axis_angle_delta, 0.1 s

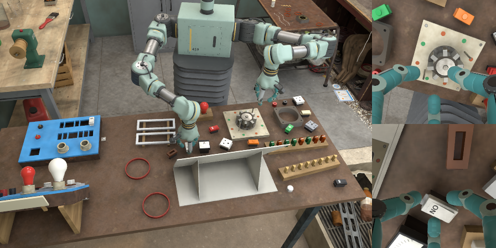R 573 -30 836, 0 0 -100, -96 -27 0, 38, tips 0 -27 147, 24 14 147, -23 14 147. L 390 292 1001, 0 0 -100, 89 -45 0, 42, tips 0 29 147, 25 -14 146, -25 -14 147. Base. Camera 1418 45 1903, -68 -7 -73, -11 99 1

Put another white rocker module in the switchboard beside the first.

right position: -0.1 0.2 -0.1; gripper: 3.8; thumb: 0.0 0.1 0.0; index: 0.0 0.0 0.0; middle: 0.0 0.0 0.0
left position: 0.0 0.0 0.0; rotation: 0.97 0.23 0.06 0.1; gripper: 4.2; thumb: 0.0 0.0 0.0; index: 0.0 0.0 0.0; middle: 0.0 0.0 0.0
base: 0.0 0.0 0.0
